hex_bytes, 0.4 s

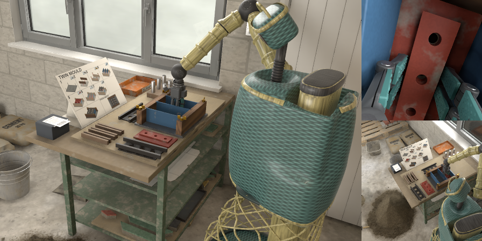R 22 857 1906, 0 100 0, 44 0 90, 53. Base. Camera 1654, 2 43 90, 100 -5 0

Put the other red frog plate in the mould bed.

7F17B44A480080080087D800800800
